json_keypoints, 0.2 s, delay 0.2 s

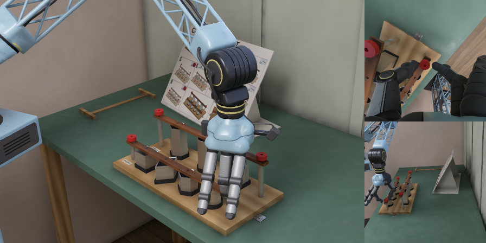R 253 -615 103, 0 0 -100, -99 -17 0, 33, tips 0 -29 176, 30 122 159, 0 27 178, -30 122 160. Base. Camera -624 -1020 719, 77 47 -43, 50 -87 -5
{"arm": {"points": [252.2, -614.6, 222.5, 278.5, -610.3, 102.6, 226.8, -619.4, 102.4], "thumb": [0.0, -29.1, 175.8], "index": [30.3, 122.4, 159.1], "middle": [0.0, 26.8, 177.5], "ring": [-30.3, 121.6, 159.8]}, "base": [0.0, 0.0, 0.000]}

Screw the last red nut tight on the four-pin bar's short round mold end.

{"arm": {"points": [253.2, -615.3, 223.0, 269.8, -595.2, 103.0, 238.1, -637.1, 103.0], "thumb": [0.0, -29.3, 175.7], "index": [30.3, 125.8, 155.6], "middle": [0.0, 26.4, 177.5], "ring": [-30.3, 124.8, 156.8]}, "base": [0.1, 0.0, 0.000]}
